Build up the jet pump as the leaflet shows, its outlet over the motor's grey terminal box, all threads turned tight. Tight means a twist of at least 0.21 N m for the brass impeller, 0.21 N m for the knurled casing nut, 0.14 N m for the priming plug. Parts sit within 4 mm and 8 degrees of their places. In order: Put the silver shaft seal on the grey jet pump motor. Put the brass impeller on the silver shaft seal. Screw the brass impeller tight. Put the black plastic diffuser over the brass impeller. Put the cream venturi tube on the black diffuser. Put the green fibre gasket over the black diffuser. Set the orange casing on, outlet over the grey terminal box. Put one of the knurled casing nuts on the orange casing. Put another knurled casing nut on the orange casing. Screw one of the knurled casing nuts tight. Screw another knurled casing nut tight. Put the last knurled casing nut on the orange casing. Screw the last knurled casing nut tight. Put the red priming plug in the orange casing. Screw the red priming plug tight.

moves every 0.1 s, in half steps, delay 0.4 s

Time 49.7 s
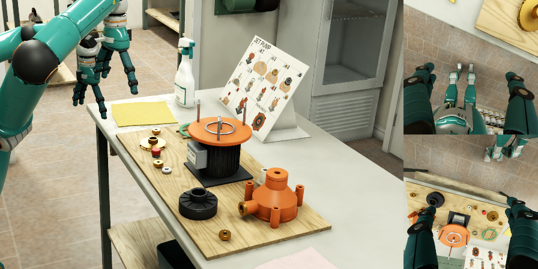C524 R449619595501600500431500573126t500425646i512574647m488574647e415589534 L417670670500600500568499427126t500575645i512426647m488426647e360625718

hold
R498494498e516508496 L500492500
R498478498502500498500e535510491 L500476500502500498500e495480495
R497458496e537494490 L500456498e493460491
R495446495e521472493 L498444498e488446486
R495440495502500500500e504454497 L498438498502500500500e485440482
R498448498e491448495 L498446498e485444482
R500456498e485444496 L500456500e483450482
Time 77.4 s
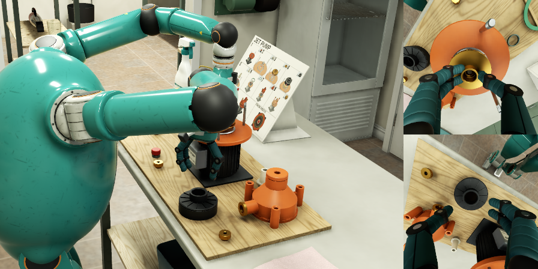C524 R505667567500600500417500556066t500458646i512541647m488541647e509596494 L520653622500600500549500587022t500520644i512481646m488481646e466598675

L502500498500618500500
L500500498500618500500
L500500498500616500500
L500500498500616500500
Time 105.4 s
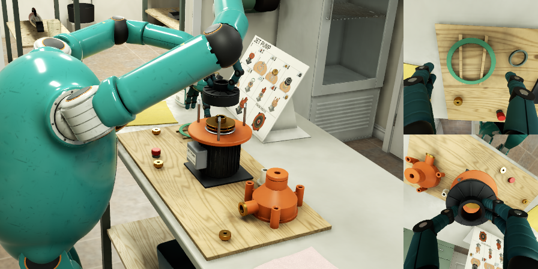C524 R520627618499600499419500558039t500472645i512527646m488529646e513580545 L505681692499600501540501409126t500575646i512425646m488426647e434616713

R498504500500502500500 L498502500500498500500
L500500500
hold
hold
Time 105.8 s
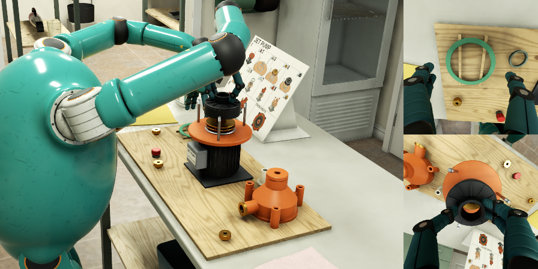C524 R521637621500600500419500558039t500472645i512527646m488529646e516585547 L505682691499600502541502409126t500575646i512425646m488426647e434616713

hold
hold
hold
R500500502
Re496492503
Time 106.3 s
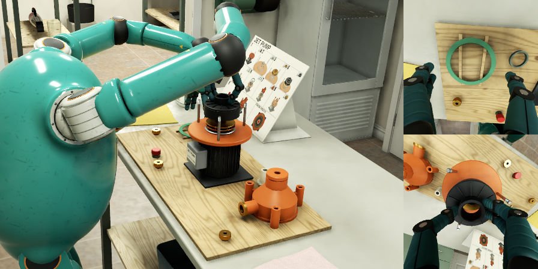C524 R521638621500600500419500559039t500472645i512527646m488529646e516586547 L505682692499600502541502409126t500575646i512425646m488426647e434616713

R498498502
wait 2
R500500500
Lt500502499i500499499m500498499
Lt500509495i500491496m500491496
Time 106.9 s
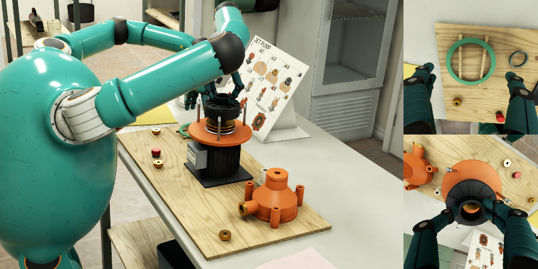C524 R521638621500600500419500559039t500472645i512527646m488529646e515585548 L505682692499600502541502409126t500575646i512425646m488426647e434616713

R500500500 Lt500519488i500481489m500481489
Lt500523483i500476485m500476485
Lt500519485i500480486m500480486
Lt500511490m500488490
Lt500505495
hold
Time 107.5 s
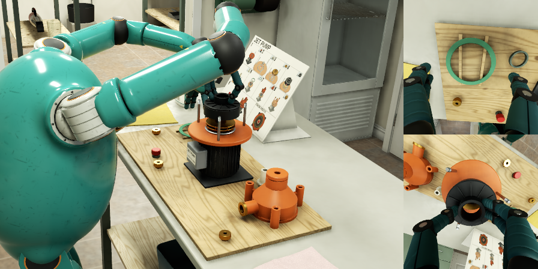C524 R521638621500600500419500559039t500472645i512527646m488529646e515585548 L505682692499600502541502409126t500583641i512418643m488418643e434616713

hold
R498514498 Lt500492507i500509505m500509505
R496528499 Lt500488510i500513508m500513508
R498534498 Lt500488510i500512507m500513508
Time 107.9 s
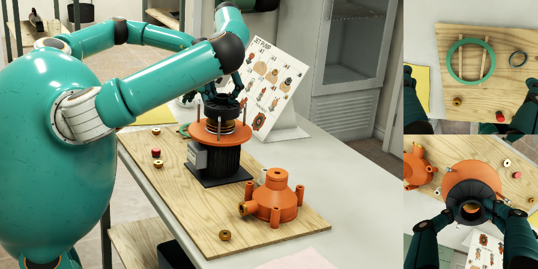C524 R521638621500600500419500559039t500472645i512527646m488529646e515585548 L505682692499600502541502409126t500601626i512399629m488399629e434616713

R498532500 Lt500489509i500511508m500510508
R498532500 Lt500499501i500501501m500501501
R500530500 Lt500494504i500506503m500506503
R500522500 Lt500499501i500503502m500504502
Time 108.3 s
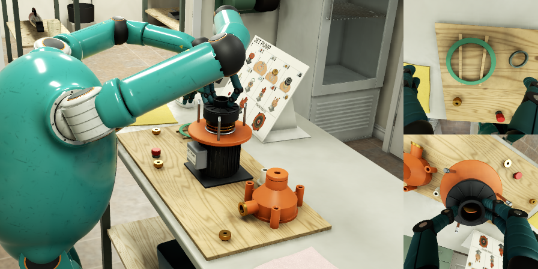C524 R520641621500600500419500559039t500472645i512527646m488529646e516586547 L505682692499600502541502409126t500596631i512405633m488407634e434616713

R500516500 Lt500492504i500507504m500508504
R500508500 Lt500498501i500501501m500500501
Lt500496502i500503501m500502501
Lt500492504i500506502m500506502
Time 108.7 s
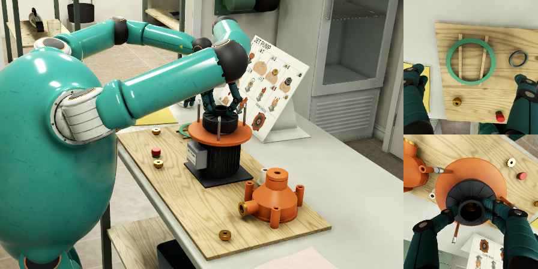C524 R520648621500600500419500559039t500472645i512527646m488529646e517589547 L505682692499600501541502409126t500588637i512413639m488414640e434616713

Lt500501499i500501500m500501500
Rt500512497i500491498m500490497 Lt500497501i500504502m500503501
Rt500504499i500497499m500496499 Lt500505498i500496499m500495498
Rt500499500i500501500m500501500
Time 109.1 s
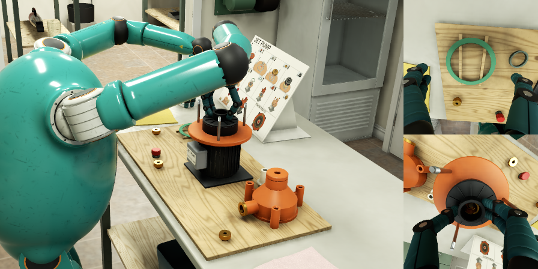C524 R520650621500600500419500559039t500472645i512527646m488529646e518590547 L505682692499600502541502409126t500583640i512417641m488418642e434616713

R500500500500502500500t500498500i500502500m500502500
Rt500497500i500503500m500503500 Lt500502499
R500502500500502500500t500496500i500504500m500504500
R500498500t500493500i500507500m500507500
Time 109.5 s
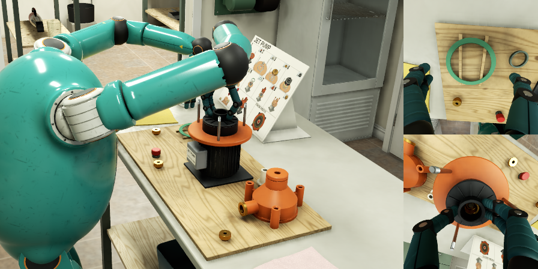C524 R520650621500600500419500559041t500471645i512528646m488529646e518590547 L505682692499600502541502409126t500581641i512419642m488420643e434616713

R500478500m500505500
R500456500500498500500e490476502
R504440497500488500500e488470500
R513438492500476500500
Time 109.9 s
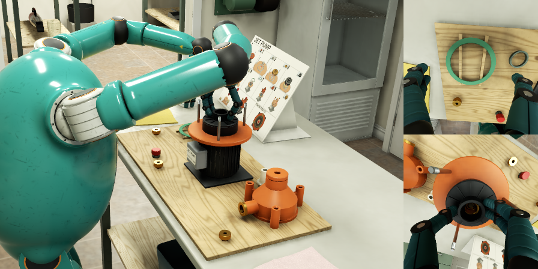C524 R520650621500600500420500560048t500467645i512531646m488533646e518590547 L505682692499600501541502409126t500584640i512417642m488418642e434616713

R548464472500462500500
R586496453500450500500
R602522440500448500500
R602534440500450500500e514532461
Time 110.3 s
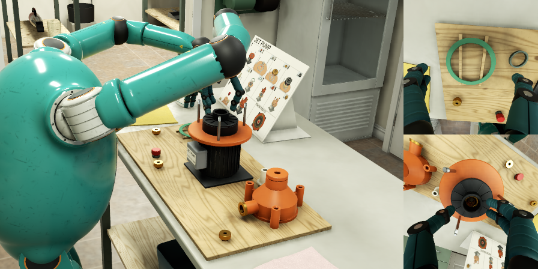C524 R521640621500600500417500555057t500462645i512536646m488536646e516586547 L505682692499600502541502409126t500584640i512417642m488418642e434616713

R596548443500450500500e514532470
R586560451500448500500
R563584464500448498500
R537596480500450498500
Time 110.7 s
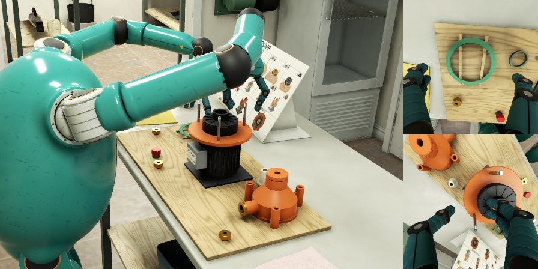C524 R538640610500600500403500523057t500462645i512536646m488537646e518590540 L505682691499600501541502409126t500584640i512417642m488418642e434616713

R513590492500458498500
R502572498500470500500
R498546500500482500500e502516498
R498526500500490500500
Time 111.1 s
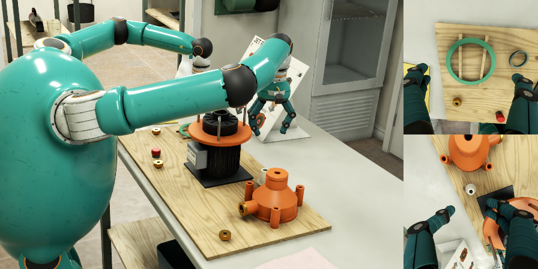C524 R555655601500600500401500485057t500462645i512536646m488537646e521599535 L505682692499600502541502409126t500584640i512417641m488418642e434616713

R498508502
R500504500500498500500
hold
R500500500
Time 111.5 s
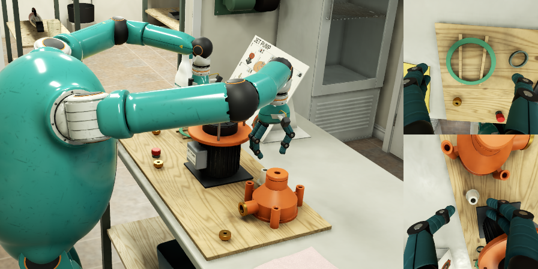C524 R556669600500600500406500466057t500462645i512536646m488537646e523607534 L505682692499600502541502409126t500584640i512417641m488418642e434616713

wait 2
R498518500t500508500i500492500m500492500
R496538503t500502500i500499500m500499500
R494558503t500507499i500495499m500495499
R494564503t500504500i500495500m500495500
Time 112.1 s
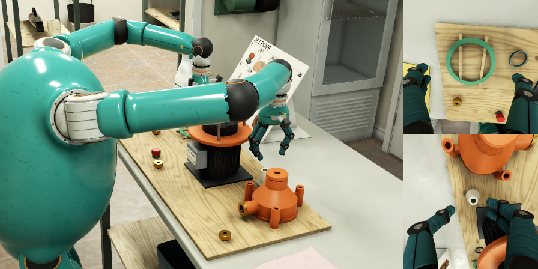C524 R555670600500600500406500465057t500462645i512536646m488537646e523607534 L505682692499600502541502409126t500584640i512417641m488418642e434616713

R494558503i500495500m500496500
R496542503t500503501i500496501m500496501
R498522502t500504501i500496501m500496501
Rt500505499i500496499m500496499
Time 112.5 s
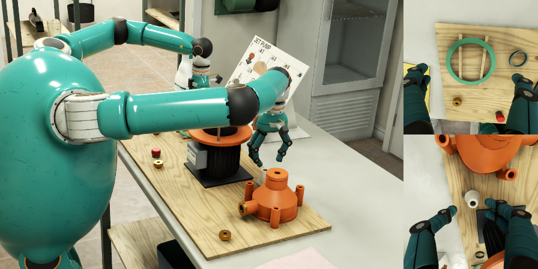C524 R555677601500600500406500465050t500466645i512533646m488533646e524611534 L505682692499600502541502409126t500584640i512417641m488418642e434616713

Rt500502500i500498500m500497500
Rm500499500
Rt500503501i500497501m500497501
Rt500504500i500495500m500496500
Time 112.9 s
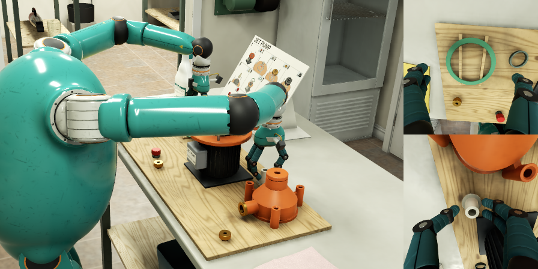C524 R554686601500600500406500465040t500471645i512528647m488528647e524616535 L505682692499600502541502409126t500584640i512417641m488418642e434616713

Rt500505500i500495500m500495500
Rt500505500i500494500m500495500
R500500500500498500500t500505500i500494500m500495500
Rt500505500i500494500m500495500
Rt500505500i500494500m500495500
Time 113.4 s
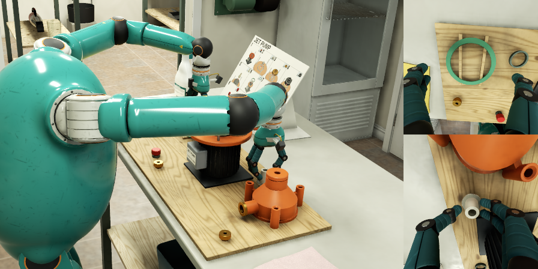C524 R554686601500600500406500465031t500476646i512523647m488524647e524616535 L505682692499600502541502409126t500584640i512417641m488418642e434616713

Rt500501500i500499500m500498500
R500502500500498500500t500506498i500495498m500496498
Rt500512495i500490496m500491497
R500498500t500517492i500487494m500488495
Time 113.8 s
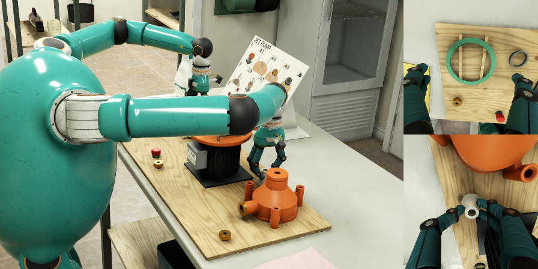C524 R554686601500600500407500464020t500481646i512517647m488518647e524616535 L505682692499600502541502409126t500584640i512417641m488418642e434616713

R502482500t500516493e500484498
R504462497i500487495m500487495e499474496
R504448497e497472494
R504434497m500488496e495468497
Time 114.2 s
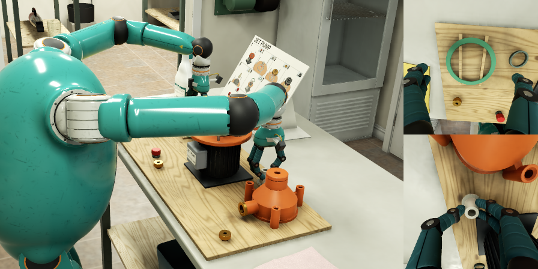C524 R554686601500600500407500463017t500483645i512516647m488517646e524616535 L505682692499600502541502409126t500584640i512417641m488418642e434616713

R506412499500498500500e493458497
R506392497e492450499
R502380500e488446504
R494378503e485444510
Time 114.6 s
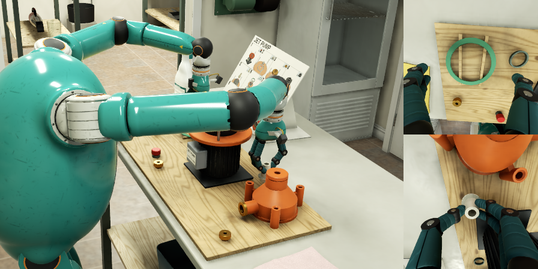C524 R554680601500600500407500463015t500483645i512515646m488516646e524612534 L505682692499600502541502409126t500584640i512417642m488418642e434616713

R474390516500498500500e484448517
R448404532
R422430548498498500500
R407454557498498500500
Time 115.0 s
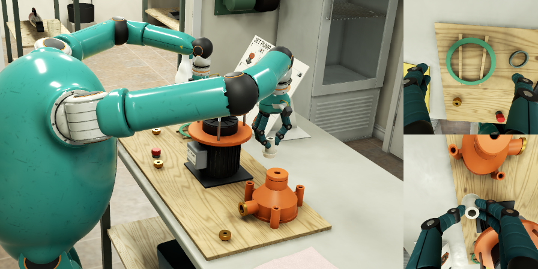C524 R555658600500600500407500462015t500483645i512515646m488516646e522601534 L505682692499600502541502409126t500584640i512417641m488418642e434616713

R400470562500498500500e487474536
R404480559e486474539
R416492549
R439500536500498502500
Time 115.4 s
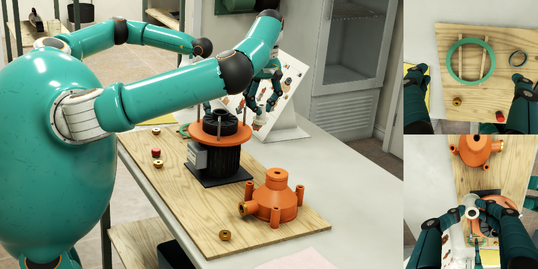C524 R545637607500600500408500461015t500483645i512515646m488516646e519592538 L505682691499600501541502409126t500584640i512417641m488418642e434616713

R467508519
R489514508
hold
hold
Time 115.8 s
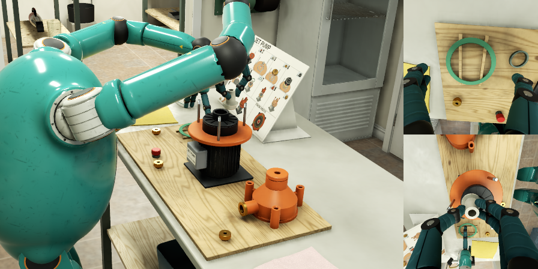C524 R525633619501600500408500460015t500483645i512515646m488516646e516587547 L505682692499600501541502409126t500584640i512417641m488418642e434616713

hold
R500512500
R500522498
R500524498
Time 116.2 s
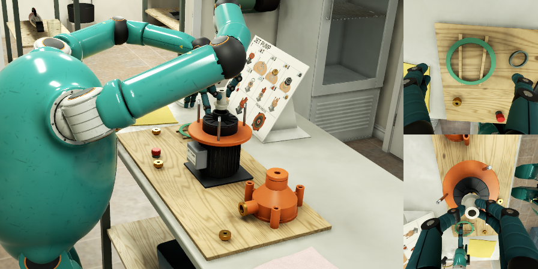C524 R521635622500600500409500459015t500483645i512515646m488516646e516587549 L505682692499600502541502409126t500584640i512417641m488418642e434616713

R500522500
R500518500
R500514500
hold
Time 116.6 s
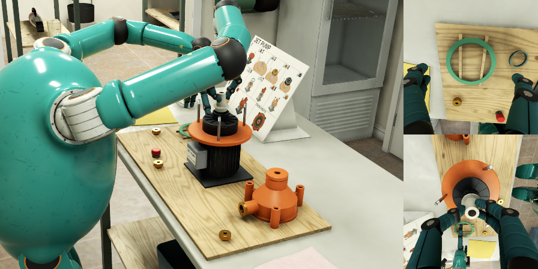C524 R521637622500600500409500459015t500483645i512515646m488516646e517589548 L505682692499600502541502409126t500584640i512417641m488418642e434616713

hold
L500518500t500496503i500504502m500503502
L500536500m500502501
L498554500m500502501
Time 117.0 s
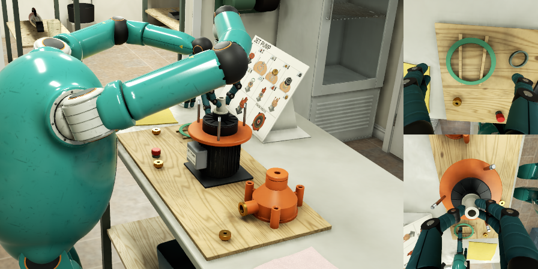C524 R521640622500600500409500459015t500483645i512515646m488516646e518590548 L505682692499600502541502409126t500584640i512417641m488418642e434616713

R500506500 L498560500t500495502i500503501m500503501
L498554500t500489504i500508503m500508503
L500540500t500498500i500500501m500499500
L500522502t500495502i500503502m500503502
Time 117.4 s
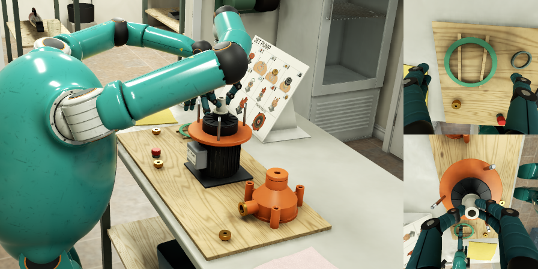C524 R521640622500600500409500459015t500483645i512515646m488516646e518590548 L505686691499600501541502409126t500582642i512419643m488419643e434618713

Lt500506498i500497499m500497500
L500510500502500502500t500506498i500498499m500499500
Lt500507497
Rt500512496i500491497m500491497 Lt500496501i500503502m500505502
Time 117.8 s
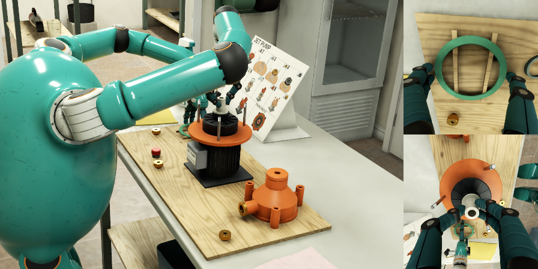C524 R521640622500600500409500459015t500483645i512515646m488516646e518590548 L505696691499600501541501409126t500574645i512425645m488424644e435623713

Rt500504499i500497499m500497499 L500500500t500492503i500511503m500513503
R502506500500502500500t500499500i500501500m500501500 L500496500i500512502
Rt500498500i500502500m500502500 L500496500t500488503m500508502
R500506500500502500500t500497500i500503500m500503500 Lt500492502i500501501m500501501
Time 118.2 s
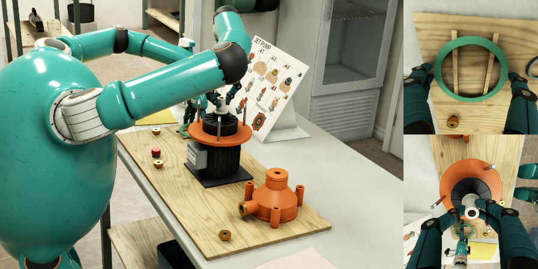C524 R521640622500600500409500459015t500483645i512515646m488516646e518591548 L505697691500600500541500409126t500580643i512422644m488421644e434624713

Rt500496500i500504500m500504500 L500500502502498500500t500498501i500502501m500503501
R500496500500502500500t500487500i500513500m500512500 Lt500497503i500506503m500507502
R500478500500504500500t500483500i500517500m500516500 Li500508502m500508502
R500458502500510500500e488472504 Lt500493503i500508501m500508501
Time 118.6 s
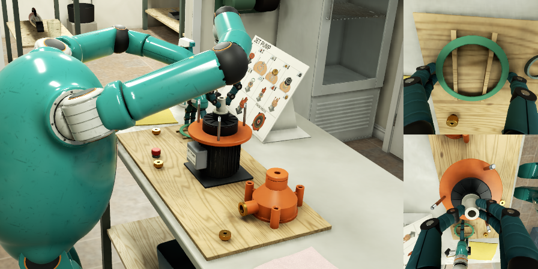C524 R521641622500600500408500460019t500481645i512517646m488518646e518591548 L505696691500600501541501409126t500575644i512432646m488432647e435623713

R502448502498530500500t500493500 L500502500500498502500t500492503i500506501m500506501
R502450500498554500500
R506460497500574498500 Lm500505501
R513470494500588498500e487472496 L500500500
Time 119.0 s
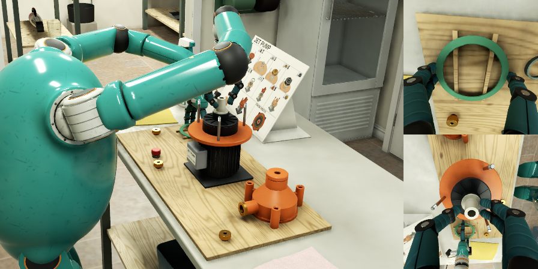C524 R521639622500600500408500462041t500470646i512527647m488528647e518590548 L505696692500600501542501409126t500575645i512433647m488433647e434623713

R524486488500592500500e491478491 L500492500
R532500485500592500500e496488486 L500480500
R538512482500594500500e498492486 L502474498
R543520479500594500500 L500472498500498500500
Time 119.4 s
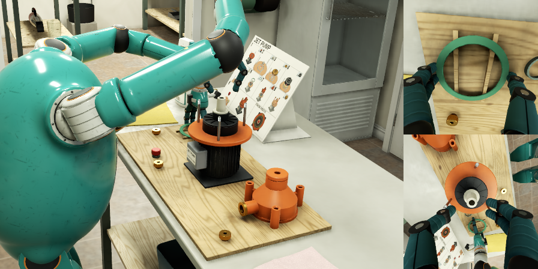C524 R521629621500600500400500497055t500463645i512535646m488536646e515583549 L505696692499600501542501409125t500575645i512433647m488434647e435623713

R545520479500594498500 L500458500500496500500
R543524479500594498500 L500442500500494500500
R543522479500592500500e502502488 L501416496500490500500
R545522477500592500500e500498490 L502396488500488500500
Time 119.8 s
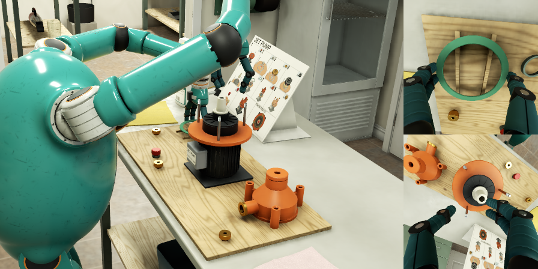C524 R527628618500600500421500562055t500463646i512536646m488536646e513580546 L504693691499600502543502410125t500575645i512433647m488434647e435622713

R543520479500594498500e501500492 L509392464500486500500
R543522479500594498500e503504495 L513402441500484502500
R543520479500592500500e501504496 L518414420500484502500
R545520479500592500500e502504498 L520424406500486500500
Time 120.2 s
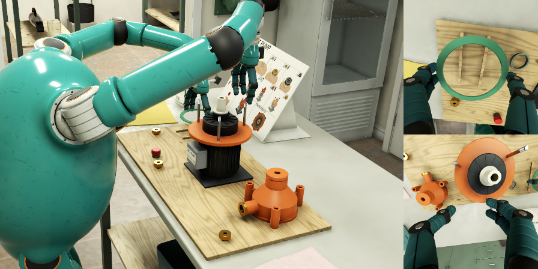C524 R537633614500600500479500598055t500463646i512536646m488536646e514581544 L505680691499600502547502412125t500575645i512433647m488434647e434616713

R543522479500594498500e502504500 L521432400500486500500
R543524479500594498500e504508499 L523436399498486502500
R543518479500592498500e502506502 L525430399498486500500
R541524480500592500500e503508504 L523436399500486500500
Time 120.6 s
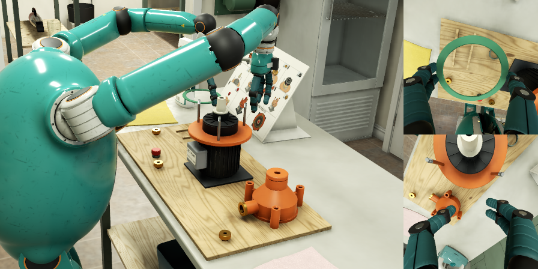C524 R546637609500600500547500588055t500463646i512536646m488536646e514581542 L507658680499600502557502418125t500575645i512433647m488434647e439606709

R536526482500592498500e505508505 L521436402500486500500
R530530485500594498500e505508503 L521434400500486500500e537444422
R521538491500594498500e503508504 L523436399500486500500e531442414
R513540494500592498500e503508504 L523442399500486498500
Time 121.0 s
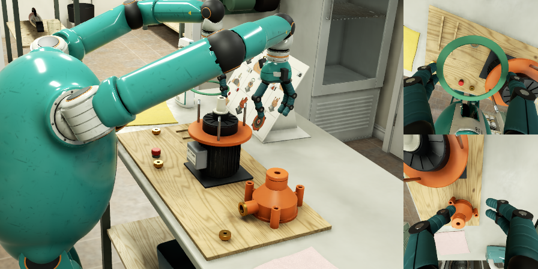C524 R556641604500600500593500537055t500463646i512536646m488536646e515583543 L512643658499600501565502424125t500575645i512433647m488434647e450598697

R506548497500592498500e503508504 L519486412498484500500
R502550500500588500500e501508504 L516532431500482500500
R500544500500576500500e501506504 L510578462500486500500
R498534500500560498500 L504602487500492498500
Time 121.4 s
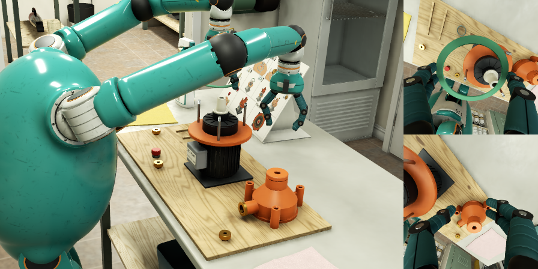C524 R562648601500600500595500469055t500463646i512536646m488536646e516584544 L516629636498600502573502431125t500575645i512433647m488434647e459587680

R498522502500538498500 L500598500
R500510502500522500500 L500572502
L500544500
R500502498 L500526500
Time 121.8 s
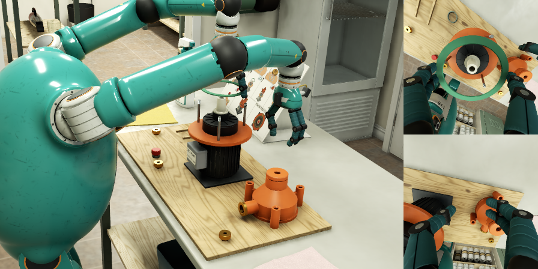C524 R563658601500600500558500419055t500463646i512536646m488536646e516586545 L520634621498600502580503440125t500575645i512433647m488434647e465588669

L500512500500498500500
Lt500493502i500506501m500507501
L500500500
hold
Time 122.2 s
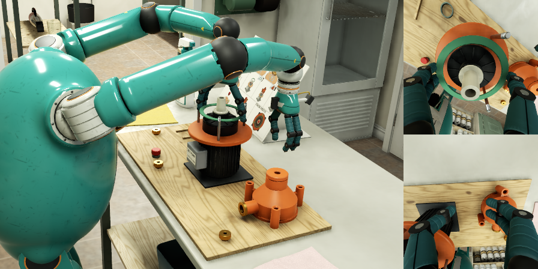C524 R563661601500600500541500409055t500463646i512536646m488536646e517587546 L520650621499600501581502441125t500575645i512433647m488434647e466596672

hold
L498514500
L496528499
L496532499
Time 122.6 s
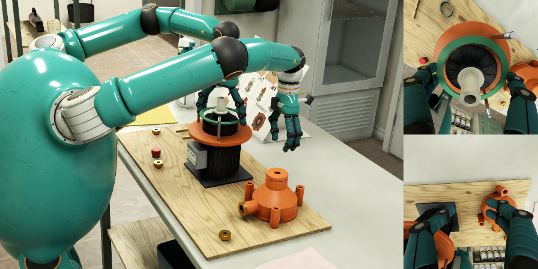C524 R563661601500600500541500409055t500463646i512536646m488536646e517587545 L520652621499600501582502442125t500575645i512434647m488434647e466596673

L500528500
R500500500 L500524500
L500516500
L500508500
